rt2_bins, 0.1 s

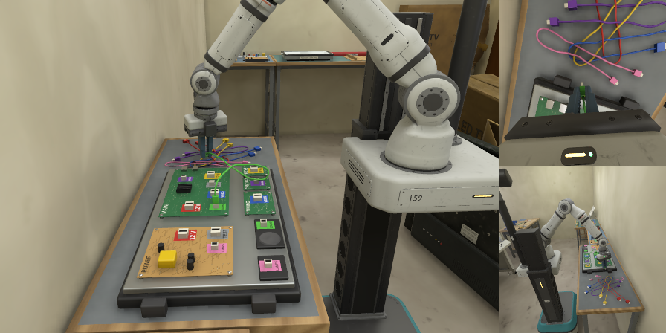R -121 -532 71, -16 -6 -99, -40 92 1, 9. Base. Camera 873 -448 468, -91 4 -41, 5 100 -1

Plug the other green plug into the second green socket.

0 143 135 138 132 118 140 255 128 128 128
